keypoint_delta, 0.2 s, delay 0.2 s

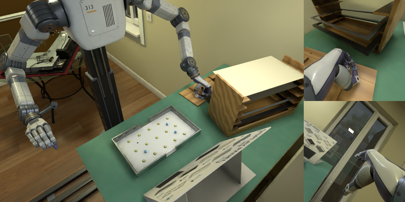R -399 591 418, 56 57 -60, 39 -82 -42, 96, tips 15 -12 123, 21 106 124, 4 106 125, -13 107 122, -28 104 102. L 261 758 825, -11 86 -50, -98 0 21, 1, tips 17 -34 106, 18 -57 108, 7 -44 67, -10 -42 60, -21 -41 54. Base. Camera 763, -3 68 74, 100 5 0

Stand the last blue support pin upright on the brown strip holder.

R500500500t500500500r500500500l500500500 L500500500494500502507500499t500505500i499495500m500500500r500500500l500500499 B500500500
